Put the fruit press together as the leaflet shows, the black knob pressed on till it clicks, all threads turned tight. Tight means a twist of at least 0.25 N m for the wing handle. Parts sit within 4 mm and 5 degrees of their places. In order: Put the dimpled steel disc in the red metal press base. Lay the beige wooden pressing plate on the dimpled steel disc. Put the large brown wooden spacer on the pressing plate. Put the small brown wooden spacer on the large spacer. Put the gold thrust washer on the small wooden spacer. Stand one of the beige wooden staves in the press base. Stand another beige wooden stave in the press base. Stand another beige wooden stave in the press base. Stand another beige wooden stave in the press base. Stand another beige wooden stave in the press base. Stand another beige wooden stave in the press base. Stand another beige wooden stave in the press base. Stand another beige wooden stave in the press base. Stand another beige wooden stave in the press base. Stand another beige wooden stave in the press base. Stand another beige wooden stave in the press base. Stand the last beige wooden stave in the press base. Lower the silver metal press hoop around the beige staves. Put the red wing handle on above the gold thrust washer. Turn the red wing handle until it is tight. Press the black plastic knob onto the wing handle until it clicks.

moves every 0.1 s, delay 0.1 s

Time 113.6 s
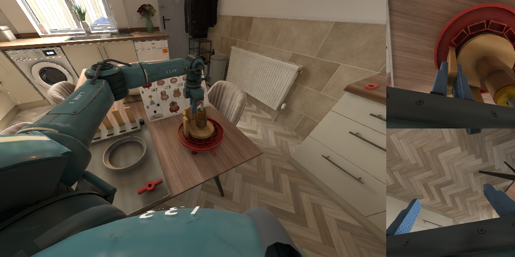C542 R612544265500600500409500542110e618503191 L501595389500600501544501410011e442538341 E526543

hold
hold
hold
hold
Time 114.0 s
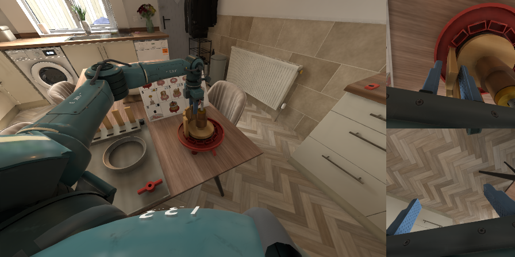C542 R612544265500600500409500542110e618503191 L501595389500600501544501410030e442538341 E526543

hold
L500494500
L500483500
L499469500
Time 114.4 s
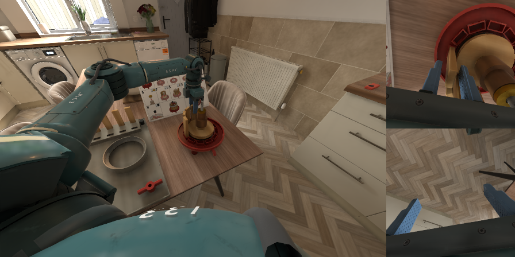C542 R612544265500600500409500542110e618503191 L501593389500600501544501410030e442538341 E526543

L498457500
L490453498500500500503
L479456495
L465469492
